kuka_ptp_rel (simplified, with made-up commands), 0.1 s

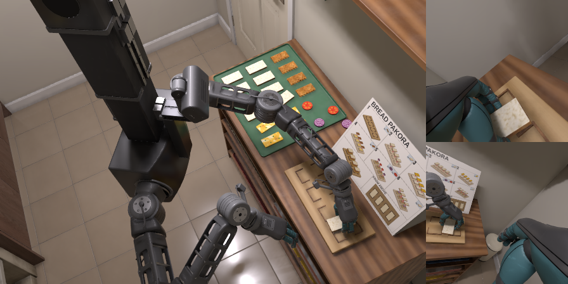R joints 91 68 -59 128 -102 95 -124, 451 -252 1134, 0 0 -100, 100 0 0, 96, tips 15 -12 123, 21 106 124, 4 106 125, -13 107 122. L joints 77 7 -87 50 94 -48 -24, 667 -62 841, 0 0 -100, -48 88 0, 51, tips 15 -14 125, 24 -79 126, 6 -81 126, -10 -41 66. Torso joints 283. Base. Camera 541 -691 2404, -23 49 -84, 97 21 -14

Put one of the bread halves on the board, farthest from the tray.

L: PTP_REL {A1 0.59, A2 -0.06, A3 -1.36, A4 -0.13, A5 1.39, A6 0.60, A7 -0.15}
L: GRIP(45.5)
L: SET_index({index_x 0.0, index_y 2.0, index_z 0.1})
